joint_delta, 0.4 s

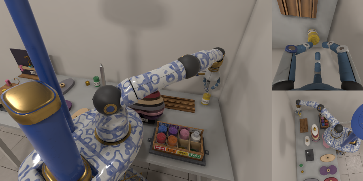R joints -144 -74 -129 45 -50 65 -1, 715 -200 133, 20 1 -98, 98 0 20, 31, tips 0 -24 146, 20 11 146, -20 12 147. Torso joints 578. Base. Camera -227 -375 740, 62 51 -60, 63 -78 -2

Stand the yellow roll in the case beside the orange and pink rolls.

R510484497516491470503526t500487500i511507500m489506500 B500500500
